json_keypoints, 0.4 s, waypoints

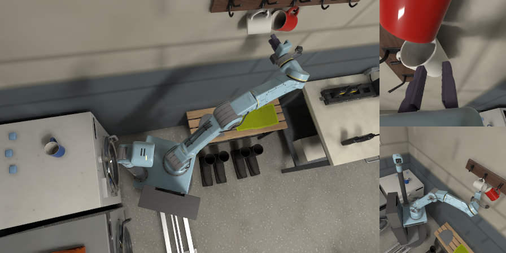R 579 -250 672, 77 63 -2, 15 -21 -97, 25. Base. Camera -148 62 1446, 31 -6 -95, 22 -97 14
{"arm": {"points": [486.4, -325.5, 674.1, 576.0, -244.9, 694.2, 582.8, -254.4, 650.2]}, "base": [0.0, 0.0, 0.000]}

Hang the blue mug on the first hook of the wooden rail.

{"arm": {"points": [470.0, -338.0, 675.3, 559.4, -257.3, 695.3, 566.3, -266.8, 651.3]}}
